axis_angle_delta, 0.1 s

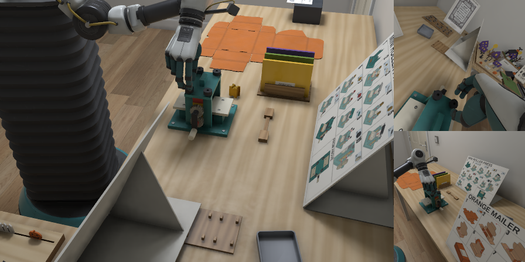R 495 -398 151, 0 0 -100, -33 -94 0, 31, tips 15 24 124, 24 70 125, 6 69 125, -10 41 66, -21 39 60. Base. Camera 521 -1348 720, -1 79 -61, 100 0 -1

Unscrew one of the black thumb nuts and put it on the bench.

position: 0.0 0.1 -1.5; rotation: 0.14 0.09 -0.99 1.7; gripper: 3.0; thumb: 0.0 0.0 0.0; middle: 0.0 0.0 0.0; ring: 0.0 0.0 -0.1; little: -0.1 0.0 0.0
base: 0.0 0.0 0.0
